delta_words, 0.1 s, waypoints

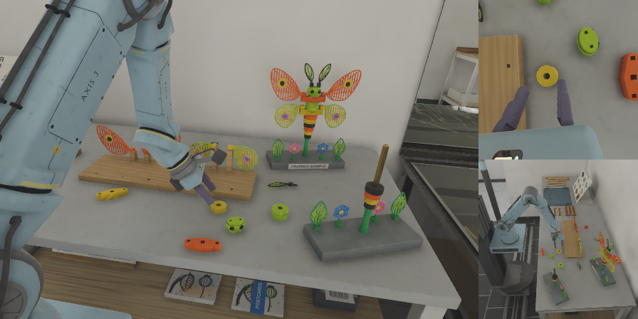R -56 416 617, 57 82 0, 1 0 -100, 48. Base. Camera 464, 2 45 89, 100 -4 0

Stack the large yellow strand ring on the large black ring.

R down 1 tipaway 0 B500500500
